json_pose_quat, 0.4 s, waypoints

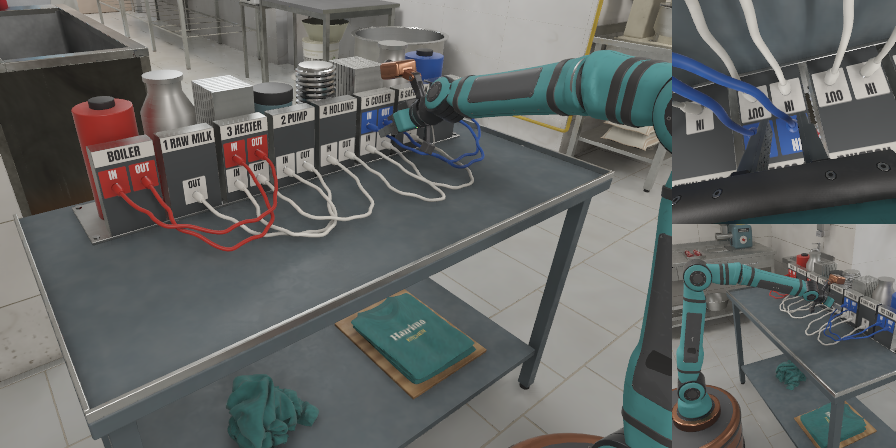R 862 212 121, 75 33 -57, -40 92 0, 30. Camera -304 638 568, 84 -21 -51, -23 -97 2
{"arm": {"position": [0.862, 0.212, 0.121], "rotation": [0.453, -0.182, 0.868, 0.094], "gripper": 0.030}}

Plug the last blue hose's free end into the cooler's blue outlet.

{"arm": {"position": [0.833, 0.204, 0.179], "rotation": [0.431, -0.183, 0.879, 0.086], "gripper": 0.044}}
